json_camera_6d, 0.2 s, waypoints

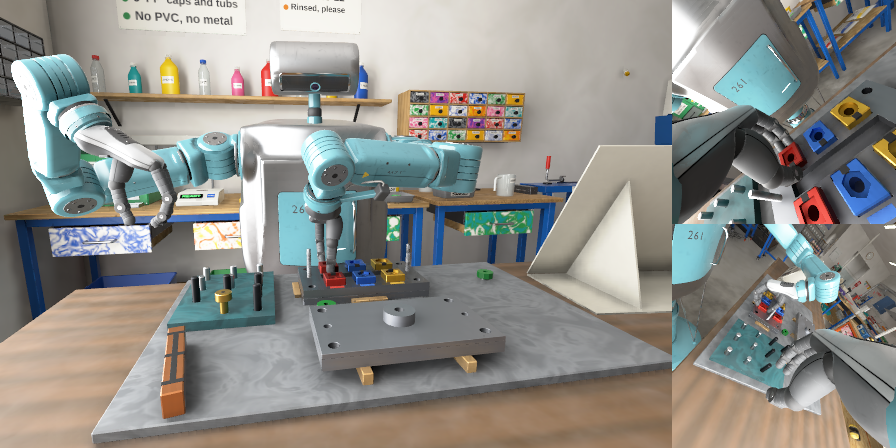R -296 -11 555, 0 98 19, 100 2 -8, 32, tips 15 24 124, 24 71 125, 6 71 125. L -15 72 682, 2 97 23, 19 22 -96, 32, tips 15 -21 124, 24 -67 126, 7 -68 125. Base. Camera 1136, 0 -98 -19
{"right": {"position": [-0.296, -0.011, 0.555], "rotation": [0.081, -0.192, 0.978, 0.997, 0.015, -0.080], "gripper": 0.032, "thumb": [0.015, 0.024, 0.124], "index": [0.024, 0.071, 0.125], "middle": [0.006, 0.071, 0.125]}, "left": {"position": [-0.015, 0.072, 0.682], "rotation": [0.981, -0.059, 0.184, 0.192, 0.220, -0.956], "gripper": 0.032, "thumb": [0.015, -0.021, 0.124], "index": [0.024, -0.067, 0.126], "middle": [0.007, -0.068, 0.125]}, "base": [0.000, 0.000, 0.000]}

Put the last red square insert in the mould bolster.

{"right": {"position": [-0.284, -0.007, 0.537], "rotation": [0.353, -0.181, 0.918, 0.936, 0.068, -0.346], "gripper": 0.022, "thumb": [0.016, 0.034, 0.122], "index": [0.023, 0.065, 0.124], "middle": [0.006, 0.065, 0.124]}, "left": {"position": [-0.013, 0.053, 0.678], "rotation": [0.980, -0.060, 0.192, 0.201, 0.219, -0.955], "gripper": 0.035, "thumb": [0.015, -0.019, 0.124], "index": [0.024, -0.069, 0.126], "middle": [0.007, -0.069, 0.125]}, "base": [0.000, 0.000, 0.000]}
